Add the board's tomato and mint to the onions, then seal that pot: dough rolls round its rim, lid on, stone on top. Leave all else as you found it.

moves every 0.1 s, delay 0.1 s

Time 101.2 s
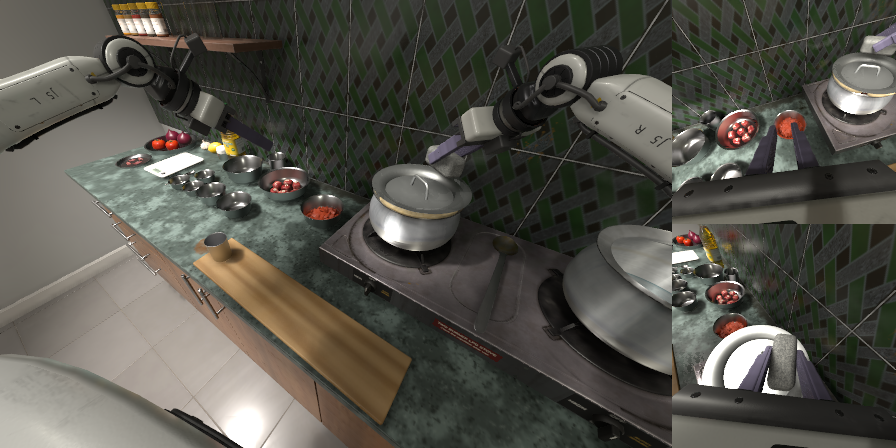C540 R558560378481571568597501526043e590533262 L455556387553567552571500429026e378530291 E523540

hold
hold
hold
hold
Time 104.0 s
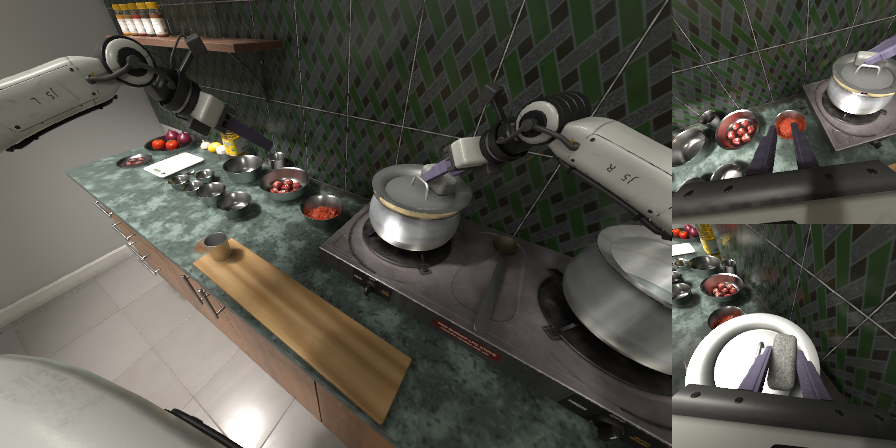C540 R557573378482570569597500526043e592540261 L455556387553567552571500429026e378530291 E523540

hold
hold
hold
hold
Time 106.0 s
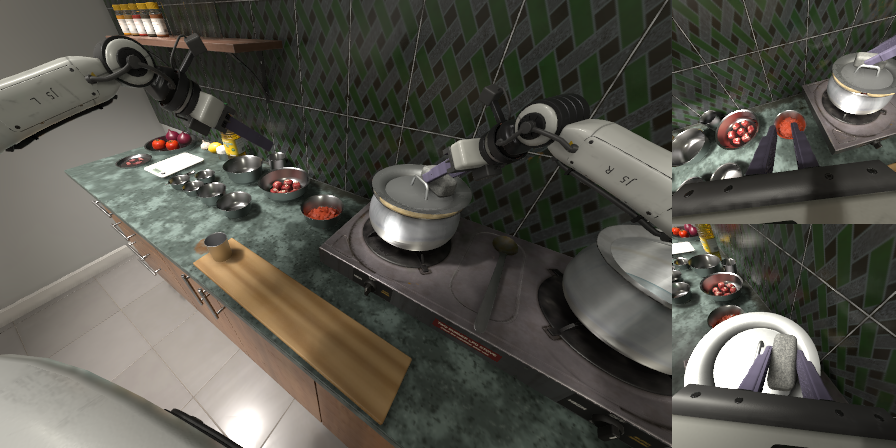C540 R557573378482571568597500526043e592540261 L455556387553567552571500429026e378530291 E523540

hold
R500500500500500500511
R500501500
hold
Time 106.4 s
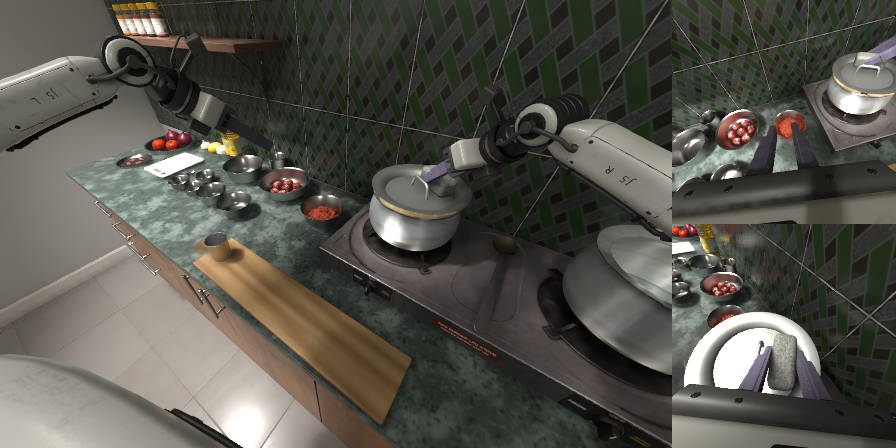C540 R557573378482571568597500526043e592540261 L455556387553567552571500429026e378530291 E523540

hold
hold
hold
hold
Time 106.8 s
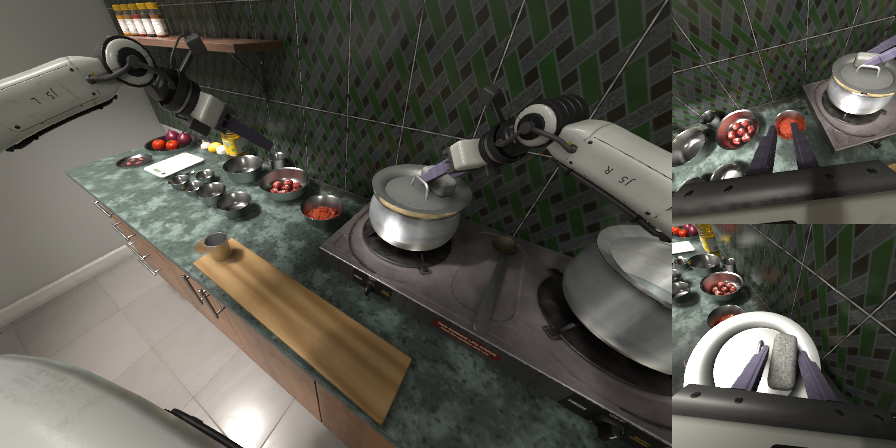C540 R557573378482571568597500526054e592540261 L455556387553567552571500429026e378530291 E523540

R500492500
R500483500
R501470499
R503462495500501500500
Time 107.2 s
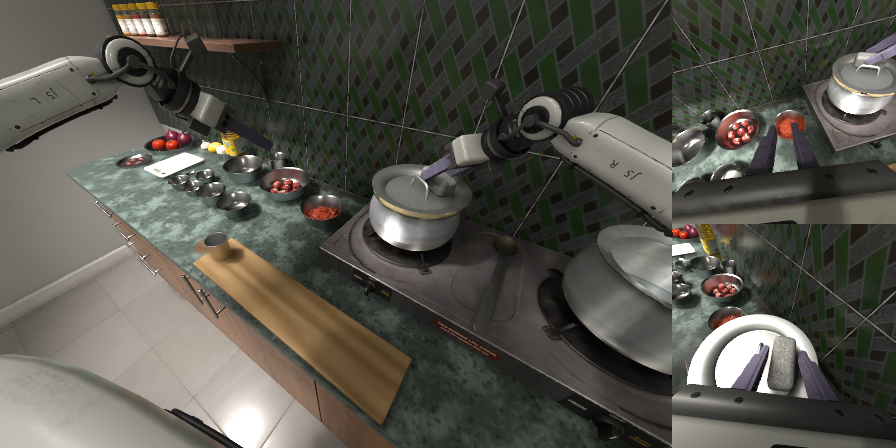C540 R557570378482571568597500526054e592538262 L455556387553567552571500429026e378530291 E523540

R510460481501504500500
R519466466501507500540
R526477455501507500540
R528487450501505500540
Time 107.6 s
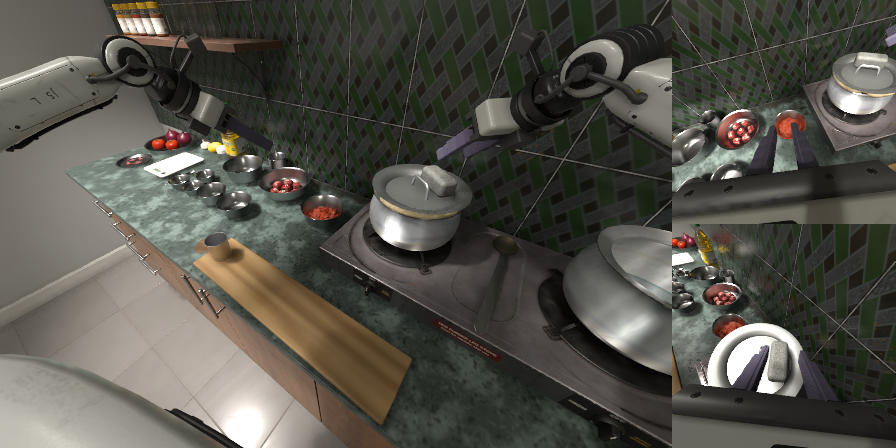C540 R562554370486570570598500520054e599531256 L455556387553567552570500429026e378530291 E523540

R529494448500504501540
R528498447500503501524
R528502447e531504451
R528505448499501500500e526503450
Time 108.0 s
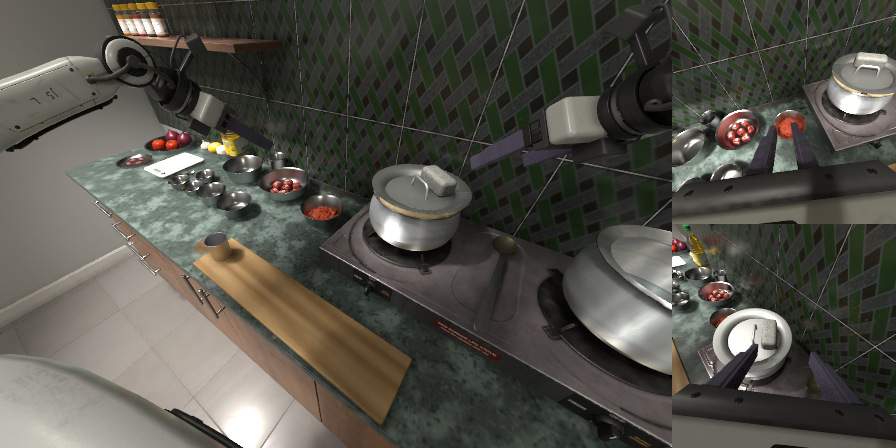C540 R576550345491568573599500513094e618532232 L455556387553567552570500429026e378530291 E523540

R525506452
R522507458499501500500
R516506469
R510504480
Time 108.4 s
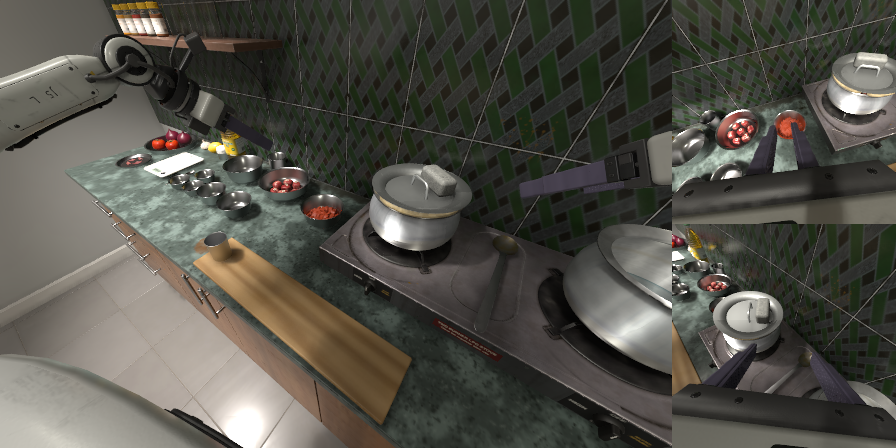C540 R587551325492568573599499511099e625534214 L455556387553567552570500429026e378530291 E523540

R505502491
hold
R499501500
hold
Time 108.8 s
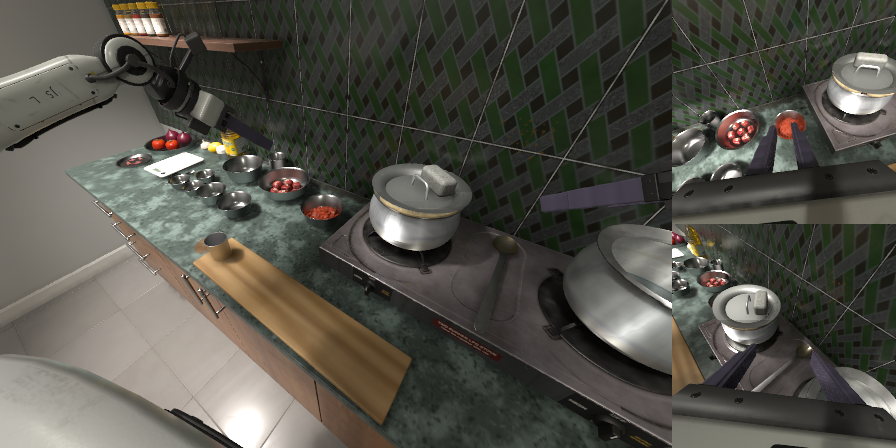C540 R588552321492568572599500511099e626535211 L455556387553567552570500429026e378530291 E523540

hold
hold
hold
hold
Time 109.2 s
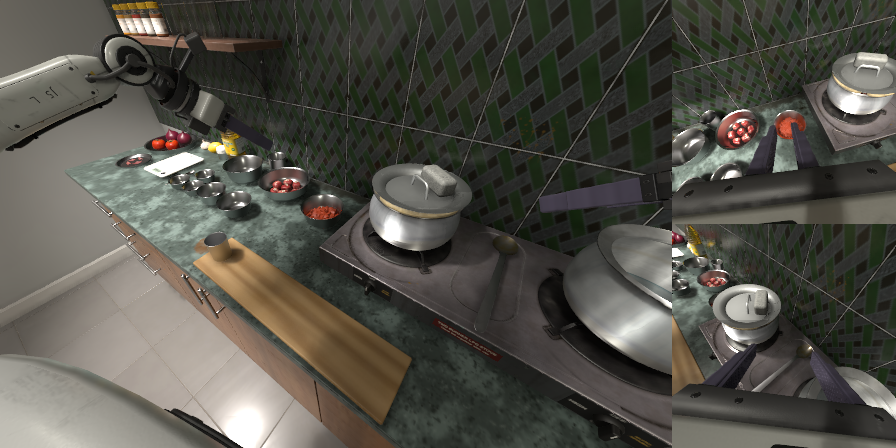C540 R588552321492569572599500511099e626535211 L455556387553567552571500429026e378530291 E523540

hold
hold
hold
hold
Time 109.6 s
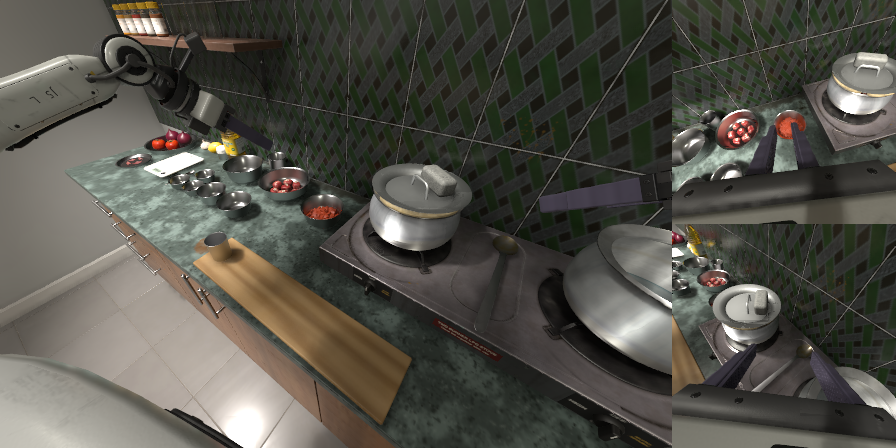C540 R588552321492569572599500511099e626535211 L455556387553567552571500429026e378530291 E523540

hold
hold
hold
hold
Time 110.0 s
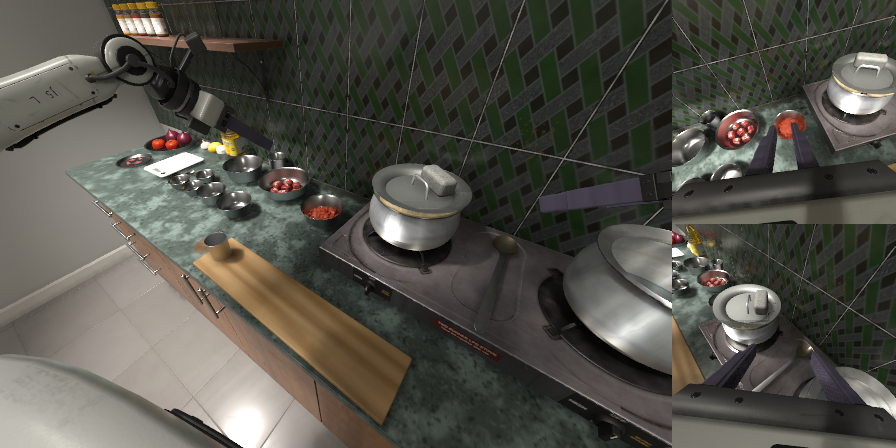C540 R588552321492569572599500511099e626535211 L455556387553567552571500429026e378530291 E523540

hold
hold
hold
hold
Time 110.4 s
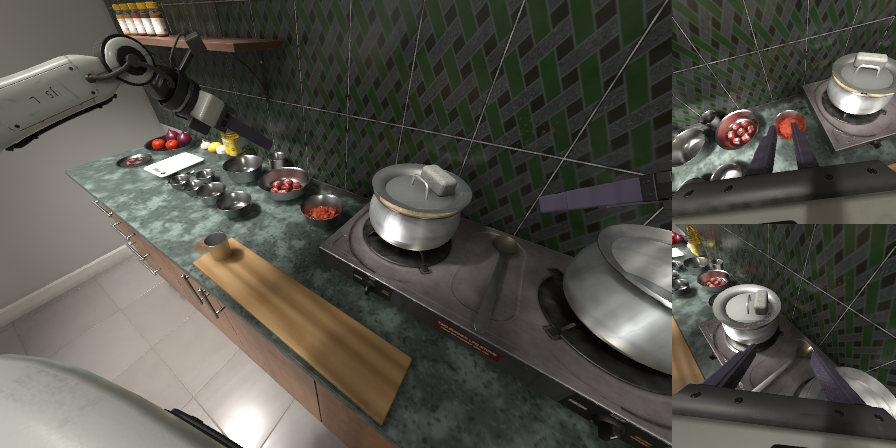C540 R588552321492569572599500511099e626535211 L455556387553567552571500429026e378530291 E523540

done
